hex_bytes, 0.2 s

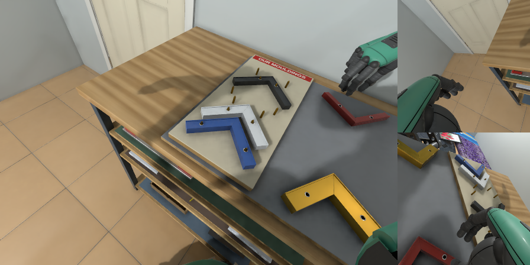R 441 278 395, 1 100 0, -97 1 -25, 35, tips 15 22 124, 24 71 126, 7 72 125, -10 40 66, -22 39 59. L -314 152 148, 1 100 0, 29 -1 -96, 96, tips 15 12 123, 21 -106 124, 4 -106 125, -12 -107 122, -28 -104 102. Base. Head -17 37. Camera 1171, 6 78 62, 100 -8 0

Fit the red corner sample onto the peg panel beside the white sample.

800800800800800800A3A8008008008008008008008008008008008008008008008008008008008008000008008008008008008008008008008008008008008008007F27F47FD800800
